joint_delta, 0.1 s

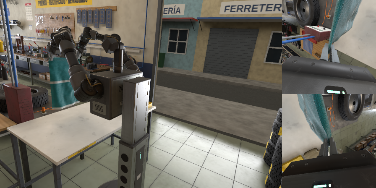R joints 140 7 -127 61 -68 33 54, 686 -176 567, 52 0 -85, 85 0 52, 7. L joints 139 -6 -131 52 -65 40 60, 687 84 567, 52 -1 -85, -85 0 -52, 7. Torso joints 770. Base. Camera -705 917 757, 50 -82 -29, -84 -54 7

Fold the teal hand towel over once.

R466480490459520488496501 L469502486475522481490501 B500500500
